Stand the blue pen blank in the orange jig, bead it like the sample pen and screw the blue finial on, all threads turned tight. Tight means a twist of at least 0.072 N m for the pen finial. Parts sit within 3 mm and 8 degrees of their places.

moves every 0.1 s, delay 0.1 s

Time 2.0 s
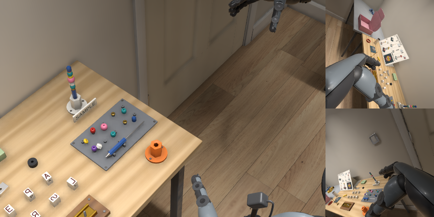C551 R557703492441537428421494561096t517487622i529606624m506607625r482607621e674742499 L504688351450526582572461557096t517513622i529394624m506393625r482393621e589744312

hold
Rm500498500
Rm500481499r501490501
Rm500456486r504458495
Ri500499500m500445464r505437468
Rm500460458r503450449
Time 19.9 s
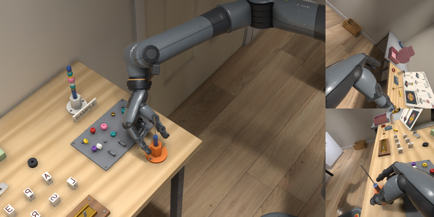C551 R495760437560565453425525439039t516510627i527586628m506543570r487541561e566709508 L528688299415526546534461585096t517513622i529394623m506393625r482393621e621744307

R500500500r500500503
hold
hold
R494492505t500509502i500499500e496493498
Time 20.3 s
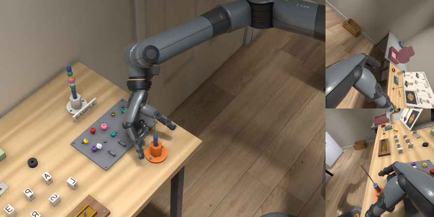C551 R495760437560565453425525439067t517489622i528600625m506543575r487540566e566709508 L528688299415526546534461585096t517513622i529394623m506393625r482393621e621744307

R488484510500499501500t499515501i499493500
R484483513502498504500t499516497i499491500
R485489513504497507500t500513492i499493499
R487495512505496509500t501512485i500493493
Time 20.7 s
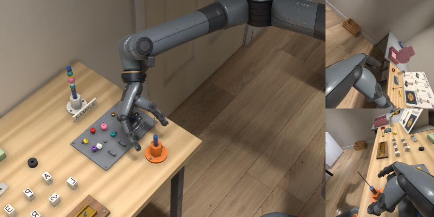C551 R491755441559567454425524438050t517502623i528593626m506543575r487540566e564706506 L528688299415526546534461585096t517513622i529394623m506393625r482393621e621744307

R490501510506495509500t500511488i499491488
R492504508506495509500t500510493i499489485
R494504507506496510500t500510498i500490490
R494504507505496510500t500512499i499490495
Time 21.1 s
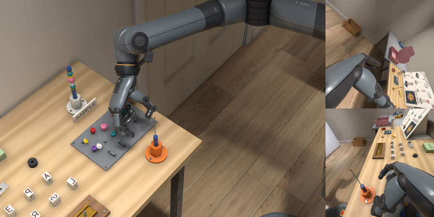C551 R486755445552578464426519435028t517517608i527580614m506543575r487540566e562704505 L528688299415526546534461585096t517513622i529394623m506393625r482393621e621744307

R494505507505496509500i499490499
R494506507505495509500t500503500i500494500
R494505507506495509500t500497499i500499499m500500499r500500499
R494505507506496509500t500494500i500498500m500501500r500500501
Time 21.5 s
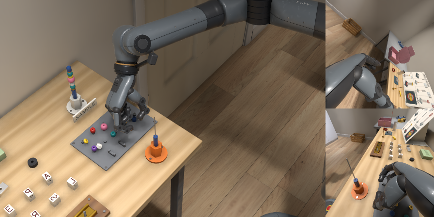C551 R483757449542587473428514431011t517528608i526568609m506543575r487540566e563703506 L528688299415526546534461585096t517513622i529394623m506393625r482393621e621744307

R494504507505496510500t500499500i500495500e502495504
R494505508505496510500t500503500r500500501
R494505508506495509500
R495506507506495509500t500501499
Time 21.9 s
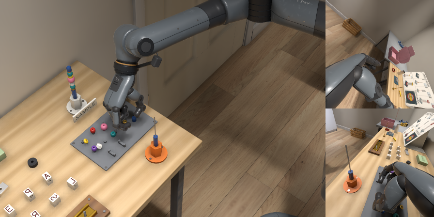C551 R480760452531594483431509428012t517525608i526564609m506544575r487540567e564702507 L528688299415526546534461585096t517513622i529394623m506393625r482393621e621744307

R495506507505496509500t501504499i500495498m500499498r500500498
R495506507505496509500t500502500i500501500m500499500r500500499
R494506508505496509500t500502500i500498499m500500499
R494506507506495509500t499500501i500502501m500500501r500500501
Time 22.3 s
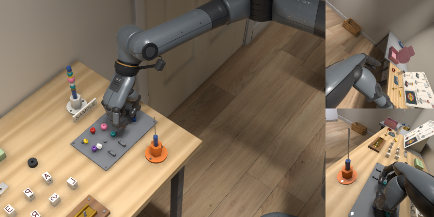C551 R477762455520598492435507425007t518529607i525561608m506544574r487540566e565702508 L528688299415526546534461585096t517513622i529394623m506393625r482393621e621744307

R494505507506495509500
R495505507505496509500i500502501
R495505506504497508500
R497503504503498505500
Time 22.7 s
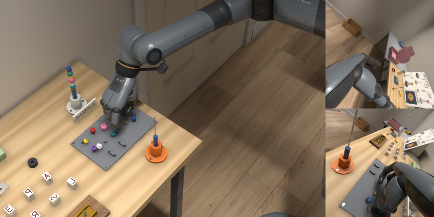C551 R474765459506600502440505420008t517529608i525563609m506544575r487540567e566703510 L528688299415526546534461585096t517513622i529394623m506393625r482393621e621744307

R499501501501499502500
hold
hold
R501505501
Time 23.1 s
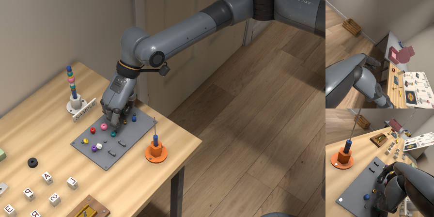C551 R473766460501600504441504419008t517529608i525563609m506544575r487540567e567703510 L528688299415526546534461585096t517513622i529394623m506393625r482393621e621744307

R502511503
R502514503
R501512503
R501507502
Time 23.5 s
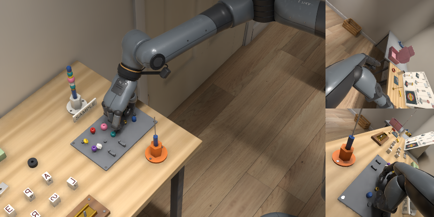C551 R474769461501600504441504419008t517529608i525563609m506544575r487540567e567705510 L528688299415526546534461585096t517513622i529394623m506393625r482393621e621744307

hold
R500500500
hold
Rt501503500i500497500
Rt500505500i499495500
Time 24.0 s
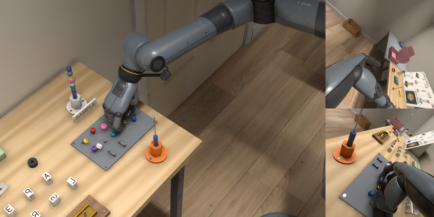C551 R474771461501600504441504419008t517529608i525563609m506544575r487540567e567706510 L528688299415526546534461585096t517513622i529394623m506393625r482393621e621744307

Ri499495500
Rt500503500i500495500
Rt500502500i499495500
Rt500502500i500499500
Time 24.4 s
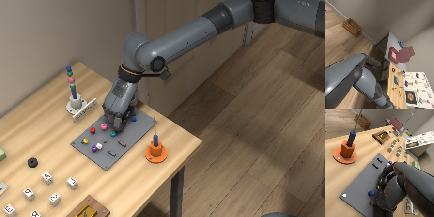C551 R474771461501600504441504419000t517534608i525558609m506544575r487540567e567706510 L528688299415526546534461585096t517513622i529394623m506393625r482393621e621744307

Rt500503499
Rt500504500i500501499
Rt500504500
Rt501500499i500497498
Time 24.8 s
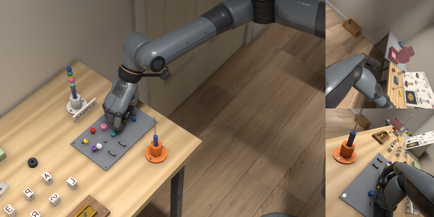C551 R474771461501600504441504419000t517537608i525558609m506544575r487540567e567706510 L528688299415526546534461585096t517513622i529394623m506393625r482393621e621744307

Rt501501498i500494497m500500498r500500498
Rt501503498i500493497m500500497r500500497
R500499500m500500497r500500497
R501493500t501504498i500495498m500500497r500500497
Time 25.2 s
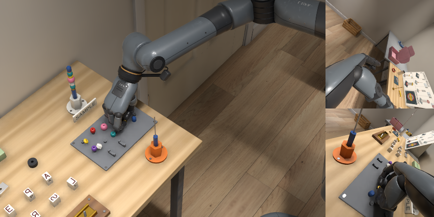C551 R474771461501600504441504419000t517536608i525557609m506544573r487540565e567706510 L528688299415526546534460585096t517513622i529394623m506393625r482393621e621744307

R502484499500501500500m500500497r500500497
R507474491500503500500i500497499m500500497r500500497e505484508
R514466482500506500500e507479511
R519460478500508500500t501505497m500500497r500500497e509478512
